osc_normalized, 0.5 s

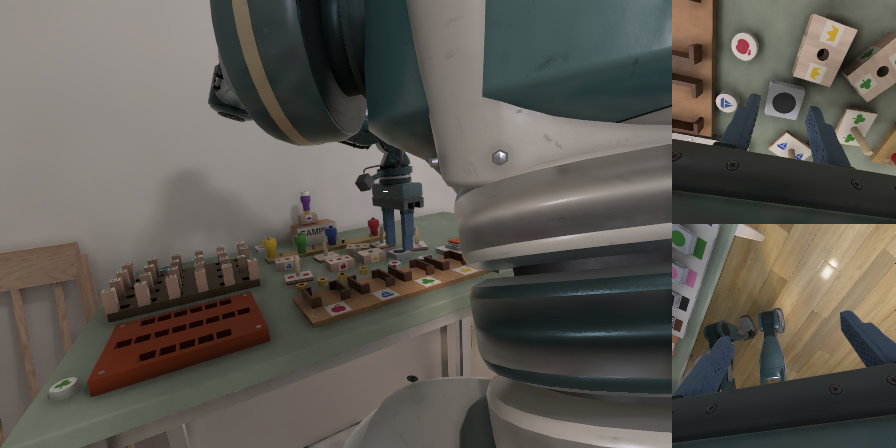R 384 -271 235, 0 0 -100, 0 -100 0, 110. L 390 203 34, 0 0 -100, 69 72 0, 48. Base. Camera -239 80 211, 91 37 -20, 36 -93 -10

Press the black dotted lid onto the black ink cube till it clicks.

[0.000, 0.000, 0.000, 0.000, 0.000, 0.000, -1.00, -0.004, 0.005, -0.107, 0.000, 0.000, 0.000, 0.13, 0.000, 0.000, 0.000]
